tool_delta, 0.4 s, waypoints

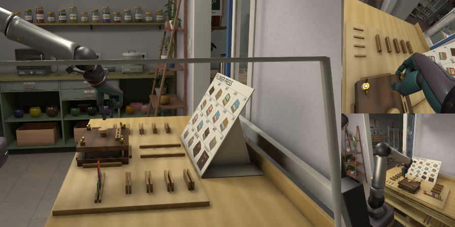R -226 293 1241, 0 100 -2, 53 2 85, 10, tips 15 29 125, 15 64 125, 6 44 74, -10 40 66, -21 39 60. Base. Camera 427, 0 23 97, 100 1 0

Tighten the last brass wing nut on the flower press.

R540470503498499393501t500500500i499500500m500500500r500500500l500500500 B500500500
